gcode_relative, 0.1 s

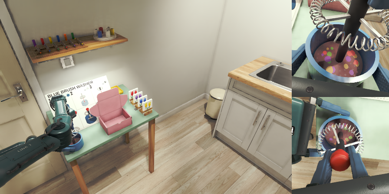R 497 71 142, 0 0 -100, 100 4 0, 28. L 488 77 36, 77 -45 -44, -50 -87 1, 108. Base. Camera 169 -735 900, 65 49 -58, 59 -81 -1

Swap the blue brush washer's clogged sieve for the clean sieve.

T1 G91 G1 X-0.3 Y0.3 Z0.5 A0.0 B-0.3 C12.4 S18.0
T2 G91 G1 X0.0 Y0.0 Z0.0 A0.0 B0.0 C0.0 S98.0
